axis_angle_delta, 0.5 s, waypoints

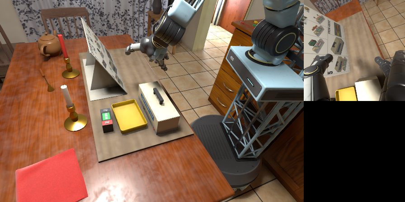R 637 -38 212, 27 -63 -72, -95 -4 -32, 127, tips 0 -77 176, 30 119 162, 0 73 178, -30 119 162. Camera 681 741 648, -10 -72 -68, -100 7 7

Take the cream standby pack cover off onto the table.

position: -1.8 5.2 2.3; rotation: 0.58 -0.43 -0.69 41.8; gripper: 9.5; thumb: 0.0 1.3 -0.1; index: 0.0 0.5 -0.5; middle: 0.0 -2.2 0.0; ring: 0.0 0.5 -0.5
